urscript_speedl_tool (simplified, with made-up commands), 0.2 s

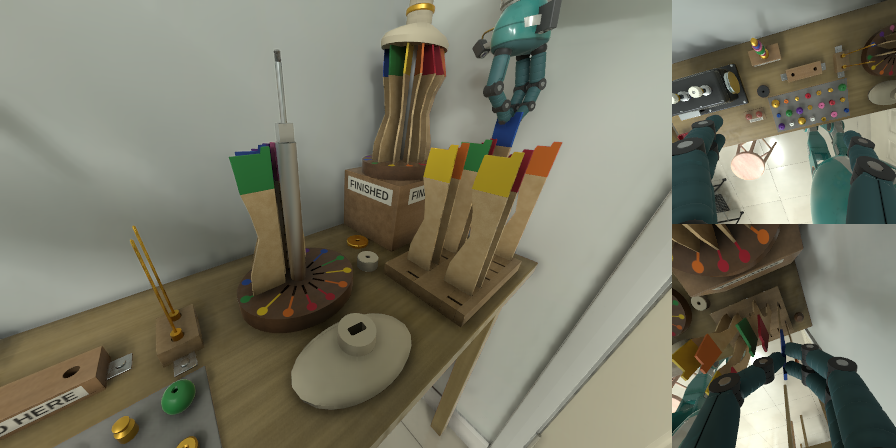R 296 6 428, 11 99 -11, 94 -7 32, 0, tips 0 -7 145, 12 8 146, -12 8 146. L -380 -72 24, 0 100 1, 95 -1 33, 126, tips 0 75 145, 12 -74 147, -12 -74 147. Base. Head -19 27. Camera 1054, 0 45 89, 100 0 0

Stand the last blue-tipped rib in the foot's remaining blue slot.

right: speedl(in_tool([-0.132, -0.024, 0.011, 0.14, -0.11, 1.04]), a=5)
right: rq_move(255)
right: set_thumb([0.000, 0.000, 0.000])
right: set_index([0.000, 0.000, 0.000])
right: set_middle([0.000, 0.000, 0.000])
left: speedl(in_tool([0.000, 0.000, 0.000, 0.00, 0.00, 0.00]), a=5)
left: rq_move(0)
left: set_thumb([0.000, 0.000, 0.000])
left: set_index([0.000, 0.000, 0.000])
left: set_middle([0.000, 0.000, 0.000])
set_base([0.000, 0.000, 0.00])
set_head([0.00, 0.00])
